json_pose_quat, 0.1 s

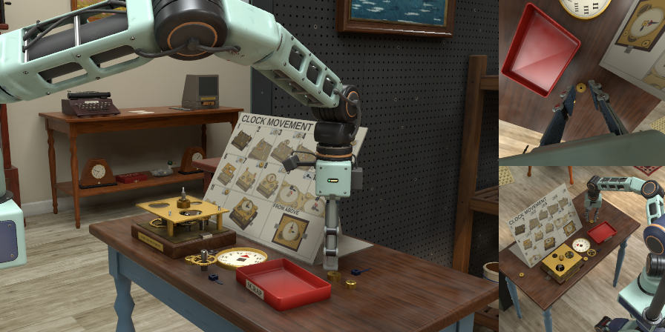R 615 -156 47, 1 0 -100, 69 72 1, 33. Base. Camera -32 -847 395, 55 81 -19, 83 -56 1
{"arm": {"position": [0.615, -0.156, 0.047], "rotation": [0.004, 0.371, 0.929, 0.004], "gripper": 0.033}, "base": [0.000, 0.000, 0.000]}

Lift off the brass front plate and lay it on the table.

{"arm": {"position": [0.603, -0.124, 0.071], "rotation": [0.005, 0.406, 0.914, 0.004]}}
